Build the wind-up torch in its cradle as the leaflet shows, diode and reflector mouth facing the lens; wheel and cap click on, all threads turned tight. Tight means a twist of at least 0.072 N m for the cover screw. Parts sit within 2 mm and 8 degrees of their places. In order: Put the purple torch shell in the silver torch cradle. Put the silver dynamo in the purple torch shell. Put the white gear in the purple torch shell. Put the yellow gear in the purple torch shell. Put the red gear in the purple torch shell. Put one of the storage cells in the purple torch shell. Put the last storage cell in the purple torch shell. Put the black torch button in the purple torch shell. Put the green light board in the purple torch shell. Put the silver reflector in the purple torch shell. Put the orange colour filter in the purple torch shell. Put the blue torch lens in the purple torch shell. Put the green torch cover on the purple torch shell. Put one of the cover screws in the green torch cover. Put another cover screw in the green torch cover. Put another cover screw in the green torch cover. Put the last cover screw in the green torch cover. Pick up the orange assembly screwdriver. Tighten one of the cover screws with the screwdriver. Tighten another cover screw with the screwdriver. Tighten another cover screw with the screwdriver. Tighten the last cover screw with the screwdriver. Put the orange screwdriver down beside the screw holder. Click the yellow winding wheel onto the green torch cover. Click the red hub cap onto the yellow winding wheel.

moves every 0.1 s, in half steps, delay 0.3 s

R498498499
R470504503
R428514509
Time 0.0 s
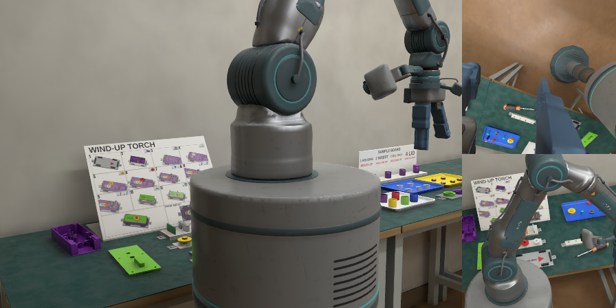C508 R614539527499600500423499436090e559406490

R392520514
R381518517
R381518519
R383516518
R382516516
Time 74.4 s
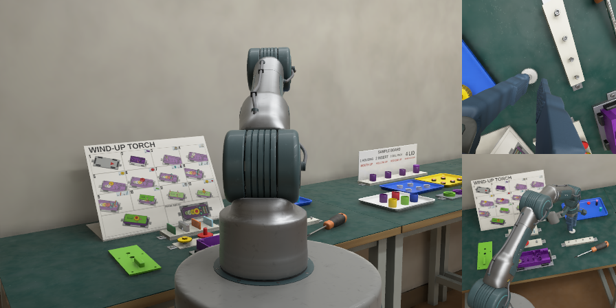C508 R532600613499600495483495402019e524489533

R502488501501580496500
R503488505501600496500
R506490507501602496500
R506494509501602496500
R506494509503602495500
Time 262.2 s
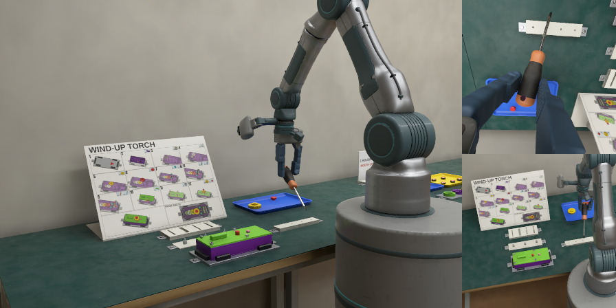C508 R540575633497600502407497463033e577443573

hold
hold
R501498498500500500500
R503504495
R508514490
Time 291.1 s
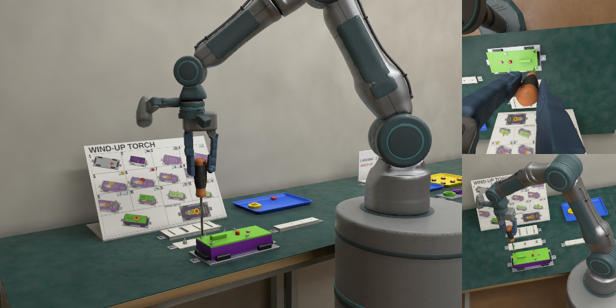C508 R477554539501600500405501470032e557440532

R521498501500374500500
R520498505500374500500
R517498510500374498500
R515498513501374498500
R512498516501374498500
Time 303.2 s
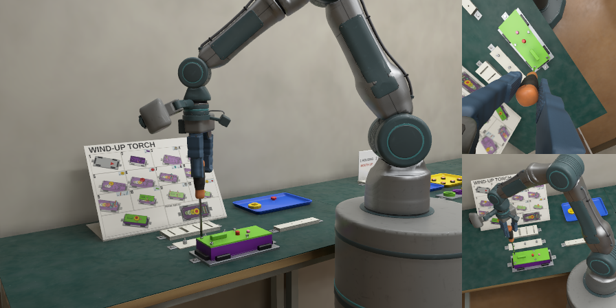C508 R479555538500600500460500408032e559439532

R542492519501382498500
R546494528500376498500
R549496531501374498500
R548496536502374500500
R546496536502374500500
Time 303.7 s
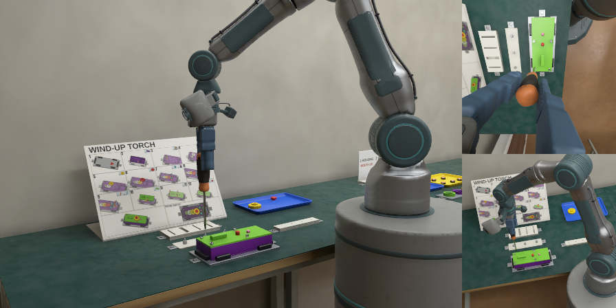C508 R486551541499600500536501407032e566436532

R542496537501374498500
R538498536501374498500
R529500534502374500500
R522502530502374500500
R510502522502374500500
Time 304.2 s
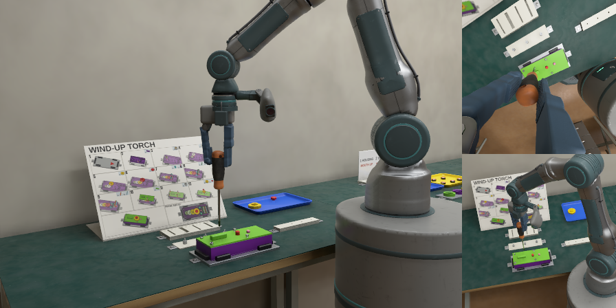C508 R497551551499600499600500491032e574434534

R501500514502382500500
R498498507502422500500
R500498502502468501500
hold
hold
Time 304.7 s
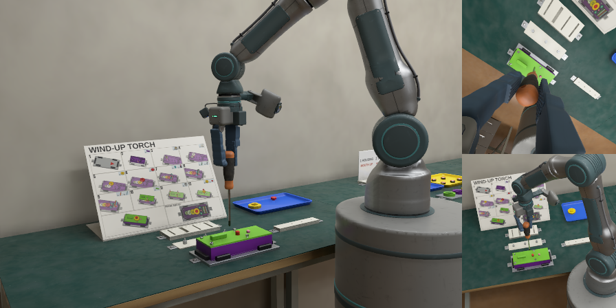C508 R499552557501600499556501583032e575434536

R510500508
R516504515
R521508520
R519508518
R513508511
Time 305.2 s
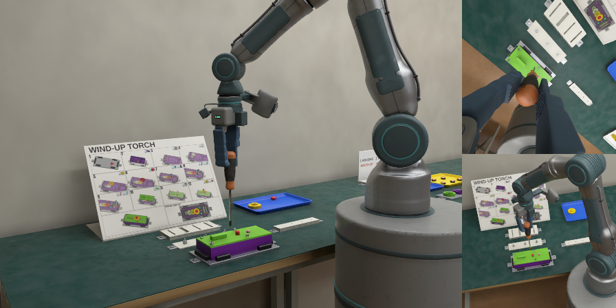C508 R500552558500600500550500586032e575434536

R505506505
R502506501
R502506500
R504504499
hold
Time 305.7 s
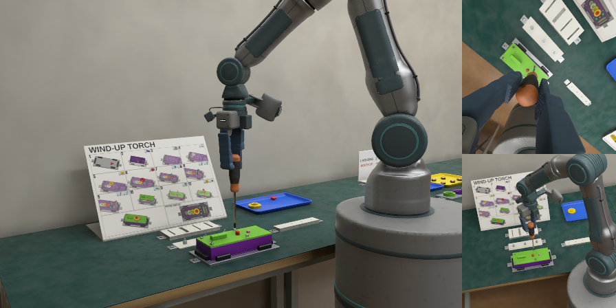C508 R503555561500600500551500586032e575434537

hold
R511502493500550500500
R518502489500600500500
R519502483500626500500
R512502483498626500500
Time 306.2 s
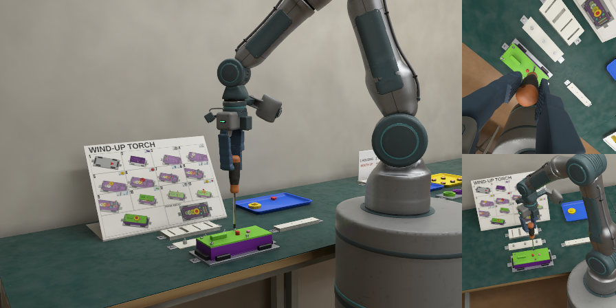C508 R503555561500600500552500585032e575434537

R508502482496626501500
R504502483496628501500
R500502482496628501500
R496500483497628503500
R494500483499626502500
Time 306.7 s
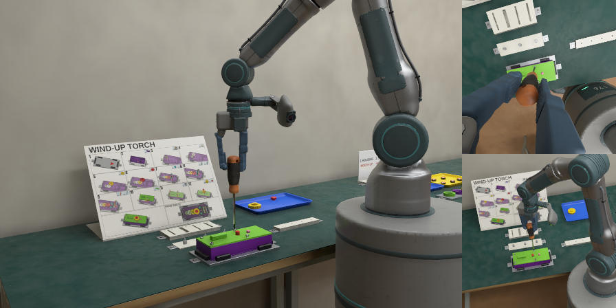C508 R506555557500600502600500493032e578433535

R490500486499620502500
R492500492499594502500
R495500495499564504500
R497500497499546504500
R495500497500542502500
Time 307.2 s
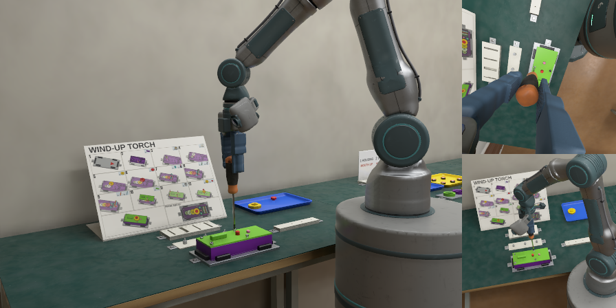C508 R504556553502600501540500408032e576433535

R493500498500542502500
R494500499500546502500
R492500500501574504500
R488500503501606504500
R487500505501624504500
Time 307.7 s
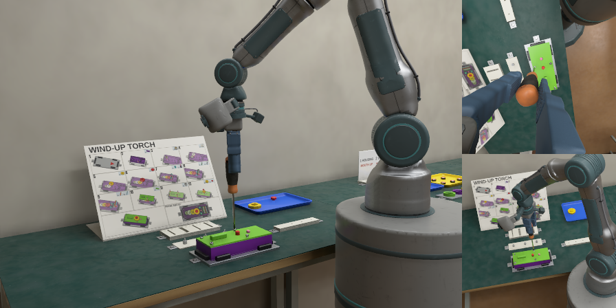C508 R502556553502600501499501400032e575434535

R488500509500626502500
R491500513502626501500
R494502516502626501500
R498502517502628501500
R502502518502628501500
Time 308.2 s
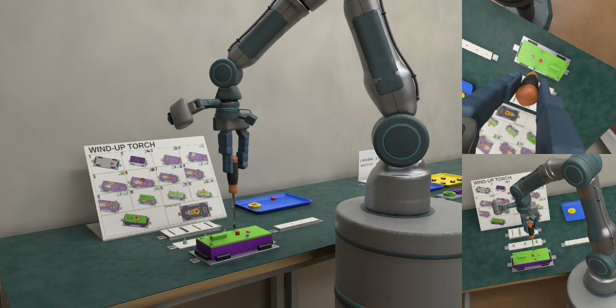C508 R498556554501600499418501443032e572434536

R506502517502626500500
R507502513502618500500
R506502509502578500500
hold
hold
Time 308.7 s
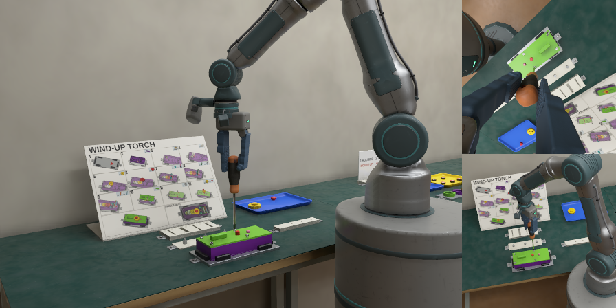C508 R498556558500600499413500549032e571435537

R504502499500500500500
hold
hold
R504490499
R503482497500490500500
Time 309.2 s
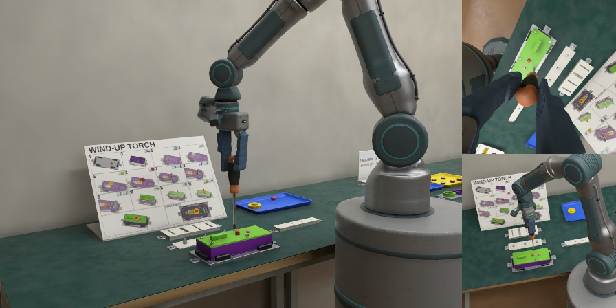C508 R498556559500600499427500568032e571435537

R502482489500450500500
R500490482502404500500
R502498481502380500500
R506498482500374500500
R513498485498374500500
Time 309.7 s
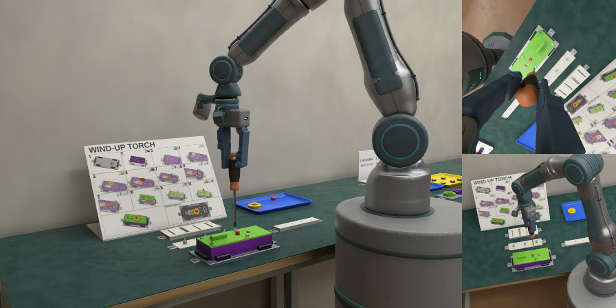C508 R498554557500600499414500550032e573434537

R515496486498374500500
R516498490500376500500
R518498491500374498500
R519498495500374498500
R520498499500374498500
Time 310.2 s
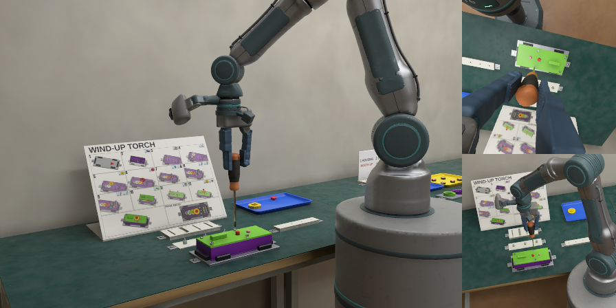C508 R499554553500600500417500445032e574434535

R520498505500374500500
R518498508500374500500
R515496513500374498500
R513498513501374498500
R510498516501374498500
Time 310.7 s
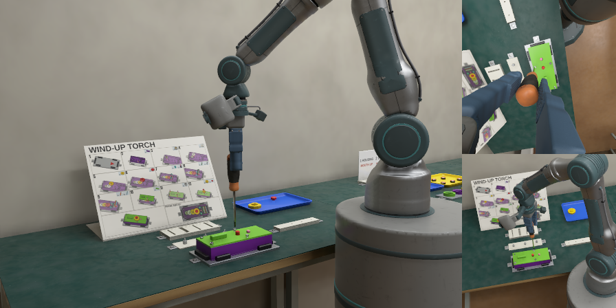C508 R504554553500600500513500401032e577433534

R506498517502374500500
R502498518500374500500
R498498517502374500500
R495498514502372500500
R493498512502372500500
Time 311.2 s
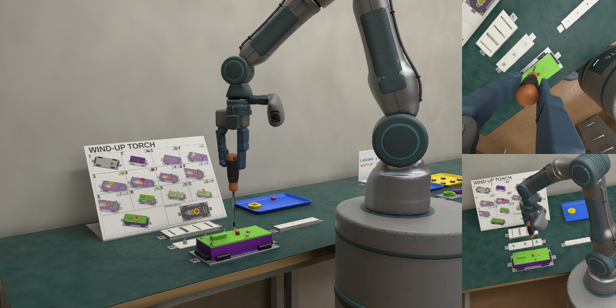C508 R505554557500600500595500468032e579433535

R490498511502374500500
R491498506502382501500
R497498503502424501500
R500496500500470502500
hold
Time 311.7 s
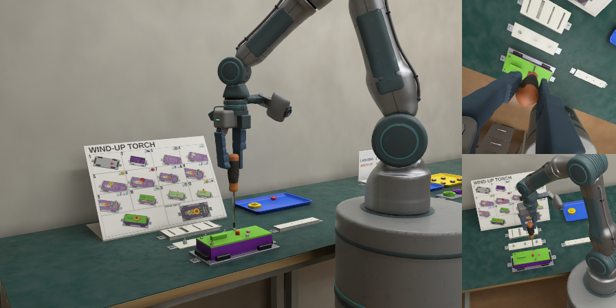C508 R503554560500600500570500571032e576433537

R502496500500498500500
hold
hold
R504504501498502500500
R504508501498504500500
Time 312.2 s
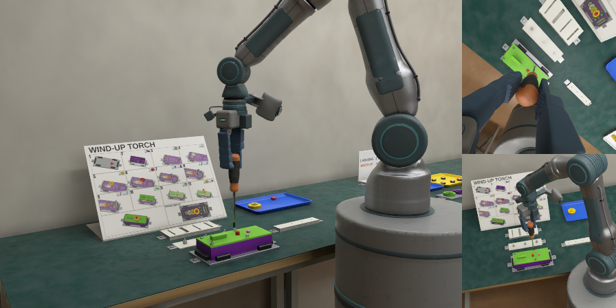C508 R502554561500600500551500586032e576433537

R506508501500512500500
R508504498500526500500
R513504493500562500500
R518504488498600500500
R517502484498620500500
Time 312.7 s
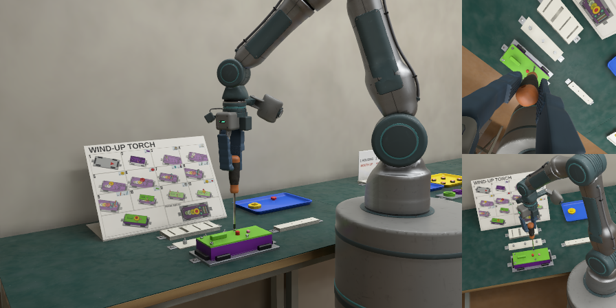C508 R503556561500600500556500583032e575434537

R512502483498624500500
R506502482496624499500
R504502481496624501500
R500502482496624501500
R496502483499624502500
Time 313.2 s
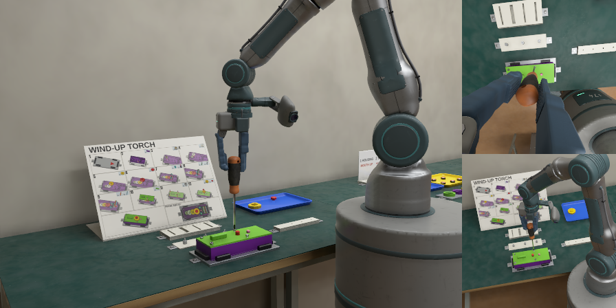C508 R506556558499600501600500507032e578433536

R492502485499626502500
R489502488499626502500
R487502491499624504500
R486502495499624504500
R485504499501624504500
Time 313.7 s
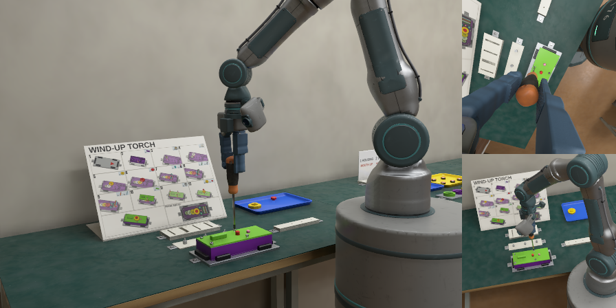C508 R504556554501600501551500414032e577433535

R484504504500626502500
R487504505502626501500
R488504509502624501500
R493504512502624501500
R496504515502624501500
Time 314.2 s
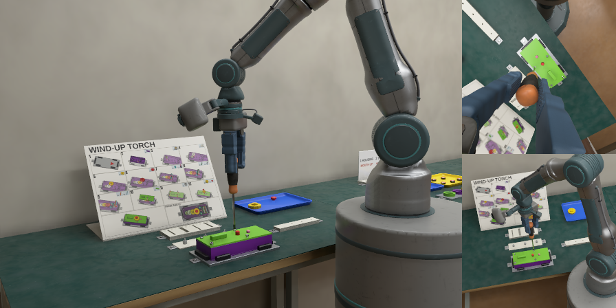C508 R500556553501600499447500415032e573434535

R500504518502626501500
R502504518502626500500
R504504517502624500500
R507504513501616498500
R508504506501576498500
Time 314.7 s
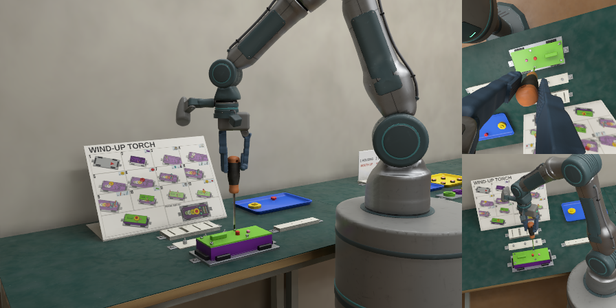C508 R498556556500600498400500508032e571435537

R506504501501532498500
hold
hold
R504494499
R505484497500492500500
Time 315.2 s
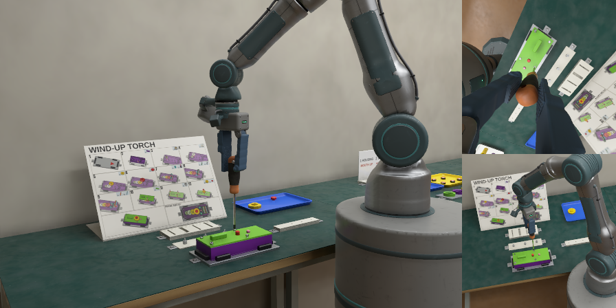C508 R498556559500600499427500568032e571435537

R504484491500450500500
R502490483500404500500
R502498481500378500500
R505498480500374500500
R510496483500376500500
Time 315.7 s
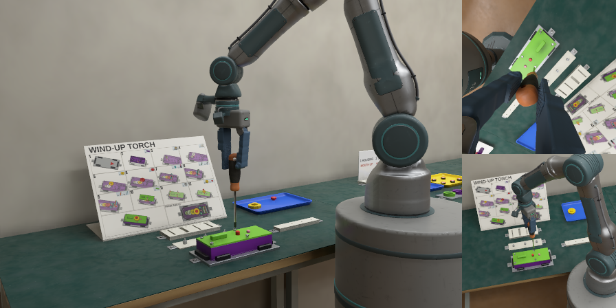C508 R498554557500600500413500550032e572434537

R515496486500376500500
R518498489498374500500
R519498493498374500500
R520498497500374500500
R521498501500374500500
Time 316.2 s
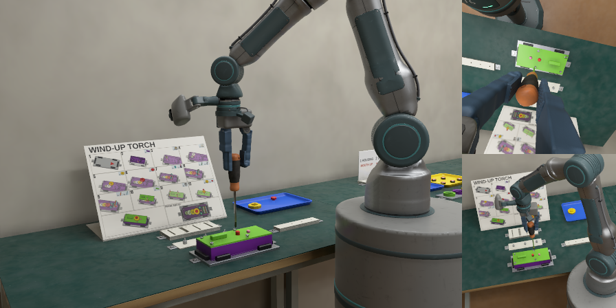C508 R500554553501600501416501445032e574434535

R519498504500374498500
R516496508500374498500
R515498513501374498500
R514498515502374500500
R510498516502374500500
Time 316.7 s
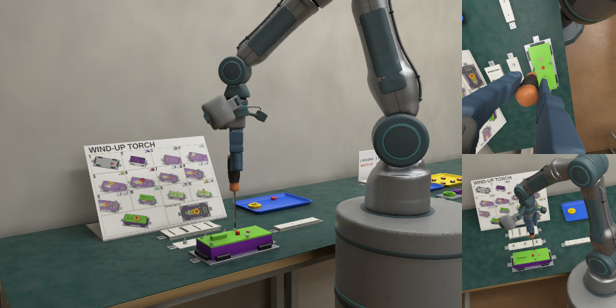C508 R504554553500600500513500401032e577433534

R506498517502374500500
R502498518501372498500
R500498516501372498500
R495498514502374500500
R491498513500374500500
